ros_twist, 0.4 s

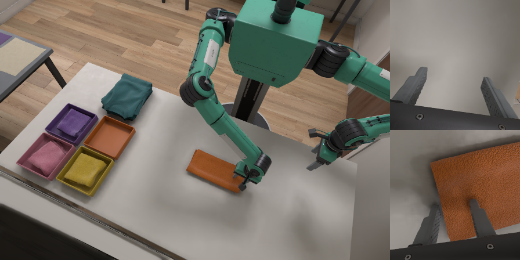R 557 100 17, 0 -16 -99, -2 -99 16, 42. L 435 327 203, 8 -10 -99, -99 9 -9, 79. Base. Camera 973 9 1049, -47 -17 -86, -40 92 4

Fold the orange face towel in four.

right_twist: {linear: {x: 0.000, y: -0.009, z: 0.002}, angular: {x: 0.00, y: 0.00, z: 0.00}}
right_gripper: {position: 0.036}
left_twist: {linear: {x: 0.000, y: 0.001, z: 0.000}, angular: {x: 0.00, y: 0.00, z: 0.00}}
left_gripper: {position: 0.079}
cmd_vel: {linear: {x: 0.000, y: 0.000}, angular: {z: 0.000}}
